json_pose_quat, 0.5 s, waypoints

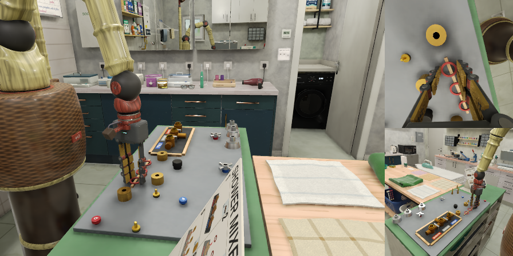R 500 -177 918, 0 -1 -100, -95 31 0, 36. Base. Camera 778 -817 1307, -14 93 -33, 99 14 -2
{"arm": {"position": [0.500, -0.177, 0.918], "rotation": [0.001, 0.588, -0.809, 0.003], "gripper": 0.036}, "base": [0.000, 0.000, 0.000]}

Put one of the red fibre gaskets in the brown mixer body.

{"arm": {"rotation": [0.001, 0.588, -0.809, 0.004], "gripper": 0.033}}
